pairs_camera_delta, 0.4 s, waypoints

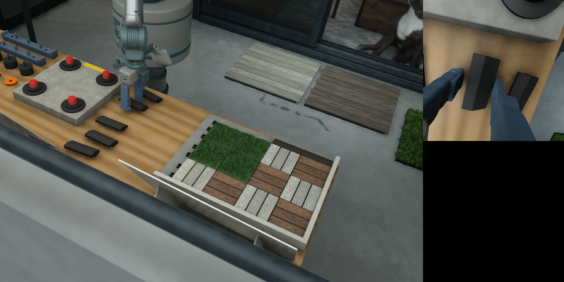R -264 -149 1446, -8 72 69, 54 -55 64, 53. Base. Camera 919, 8 -72 -68

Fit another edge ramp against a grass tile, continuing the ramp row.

position x=+0 y=+1 z=+0 rotation rx=-0.1 ry=+0.0 rz=+0.0 grip=-40
